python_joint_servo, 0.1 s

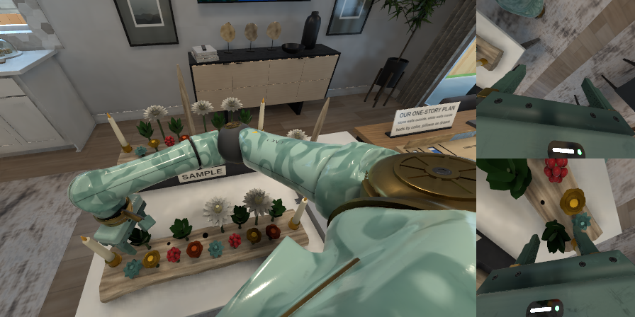R joints 75 11 -88 87 104 -106 69, 441 -3 109, 0 0 -100, -64 77 0, 66. L joints 137 90 -118 122 144 -128 79, 326 424 309, 0 0 -100, 0 100 0, 110. Torso joints 397. Base. Head -43 44. Camera 106 -56 605, 52 -49 -70, -68 -73 0
right.servo_j([1.304, 0.196, -1.530, 1.511, 1.820, -1.847, 1.201])
right.gripper.move(0.066)
left.servo_j([2.384, 1.572, -2.051, 2.137, 2.513, -2.239, 1.383])
left.gripper.move(0.110)
torso.move(0.397)
base.move(0.000, 0.000, 0.000)
head.move(-0.753, 0.773)

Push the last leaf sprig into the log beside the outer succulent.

right.servo_j([1.304, 0.197, -1.530, 1.513, 1.821, -1.847, 1.203])
right.gripper.move(0.073)
head.move(-0.752, 0.773)
